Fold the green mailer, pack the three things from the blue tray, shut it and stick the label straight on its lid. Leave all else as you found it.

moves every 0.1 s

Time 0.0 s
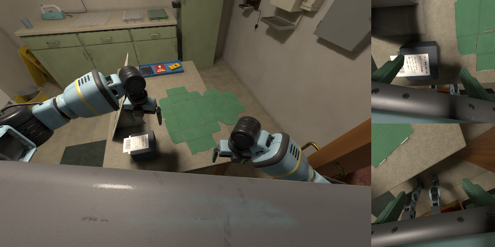C552 R545639307501600500600499492110e602607261 L457621344500600500600500492110e394572300 E504552

hold
E509498
E532494
E565487
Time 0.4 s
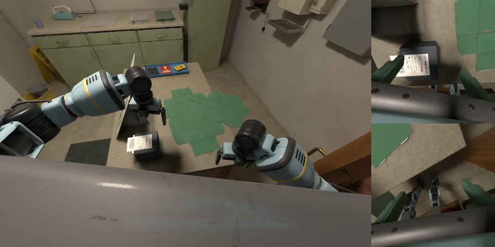C551 R550640304501600500599499485110e604607254 L465621347500600500599500485110e399572306 E508551

E599480
E625475
E638472
E638473
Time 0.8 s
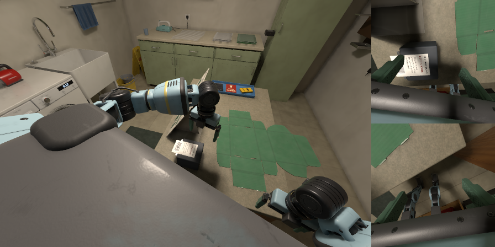C546 R578642273501600500583499444110e605609205 L519623349500600500583500444110e443574341 E534546

E623475
E595481
E559488
hold
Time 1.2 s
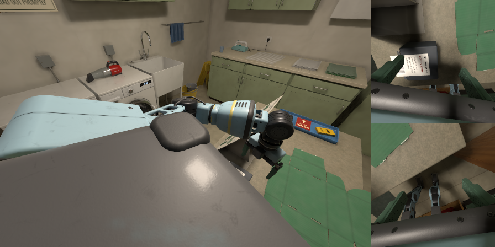C541 R589644233501600500550499413110e583611160 L570625327500600500550500413110e499576353 E560540

hold
hold
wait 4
B499501499
B497503496
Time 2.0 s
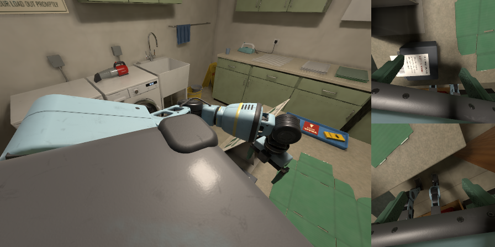C540 R589644229501600500546499411110e581612156 L574626324500600500546500411110e503576353 E562540

B495506493
B493509490
B491512487
B488514484
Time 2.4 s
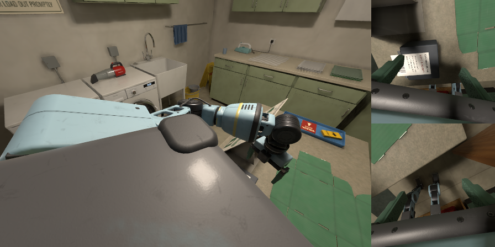C540 R589644229501600500546499411110e581612156 L574626324500600500546500411110e503576353 E562540

B486517481
B485519479
B483521476
B481523474
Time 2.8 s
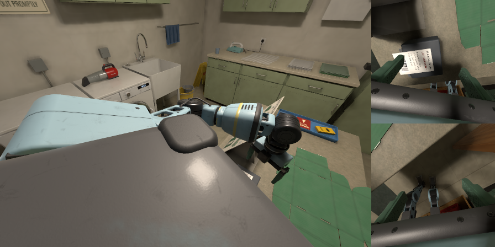C540 R590644229501600500546499411110e579612156 L574625324500600500546500411110e503576354 E562540

B480526471
B478528469
B477530467
B475532465
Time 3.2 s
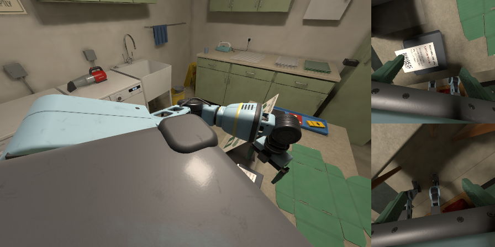C540 R589644229501600500546499411110e581612156 L574626324500600500546500411110e503576353 E562540

B474533462
B473535461
B472536460
B471537458
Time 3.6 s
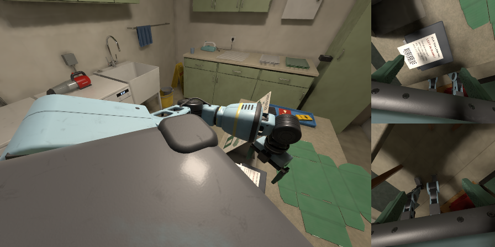C540 R589644229501600500546499411110e577612156 L574625324500600500546500411110e503576354 E562540

B470538457
B469540456
B469540456
B469541454
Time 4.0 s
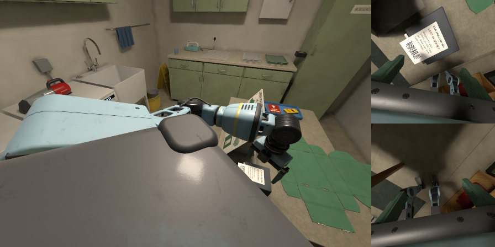C540 R590644229501600500546499411110e581612157 L574625324500600500546500411110e503576353 E562540

B468541454
B468542454
B468541455
B468542454
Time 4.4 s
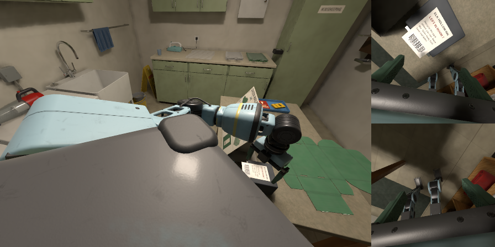C540 R590644229501600500546499411110e581612156 L574625324500600500546500411110e504576353 E562540

B468541454
B469540455
B470539456
B471539457
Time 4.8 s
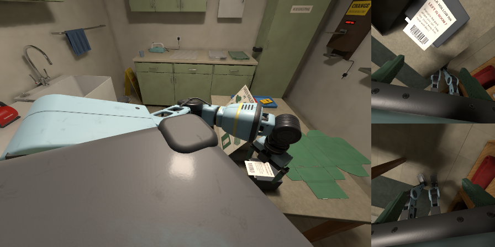C540 R590644229501600500546499411110e581612156 L574625324500600500546500411110e504576353 E562540

B471538458
B472536460
B473534462
B473533463
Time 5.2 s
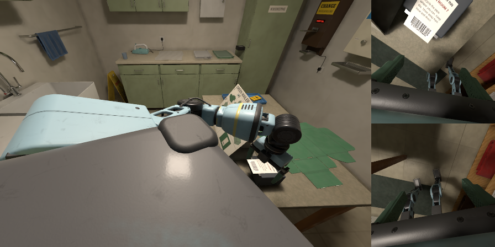C540 R590644229501600500546499411110e581612156 L574625324500600500546500411110e504576353 E562540

B475532464
B477530466
B478528469
B479526472
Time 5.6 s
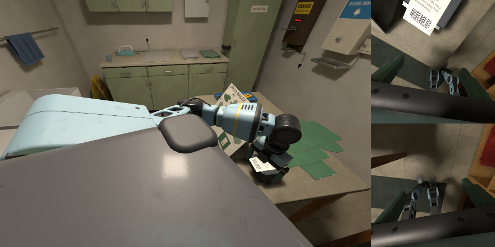C540 R590644229501600500546499411110e581611156 L574626324500600500546500411110e504576353 E562540

B481523474
B483521476
B485519478
B487516481
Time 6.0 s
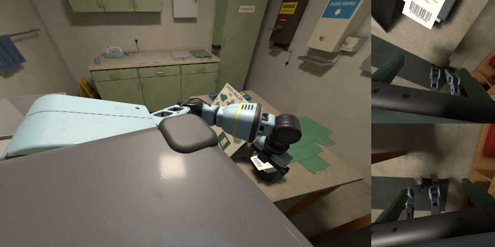C540 R590644229501600500546499411110e581612156 L574625324500600500546500411110e504576353 E562540

B489514485
B491511488
B493509490
B495506493
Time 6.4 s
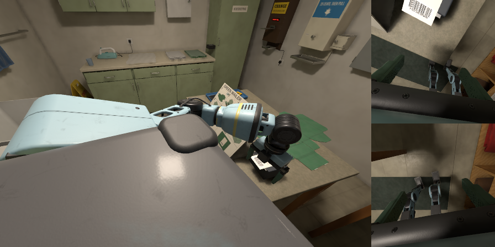C540 R590644229501600499546499411110e581612156 L574625324500600500546500411110e504576353 E562540

B497503496
hold
B500501500
B500502500
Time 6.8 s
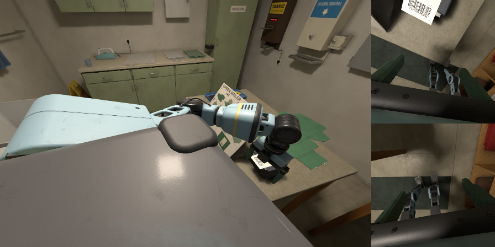C540 R589644229501600500546499411110e581612157 L574625324500600500546500411110e503576353 E562540

B499503499
B499504498
B499505498
B499506498
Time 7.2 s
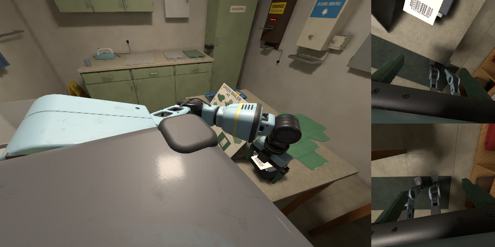C540 R590644229501600500546499411110e581612156 L574625324500600500546500411110e504576353 E562540

B499507498
B499509498
B498510497
B498510497
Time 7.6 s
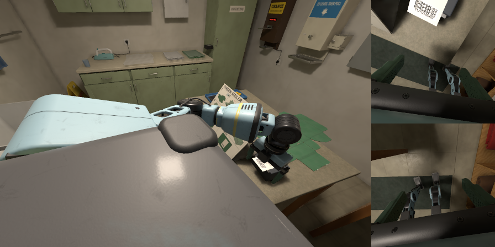C540 R589644229501600499546499411110e581612156 L574626324500600500546500411110e503576353 E562540

B498511497
B498512496
B498513496
B497514496
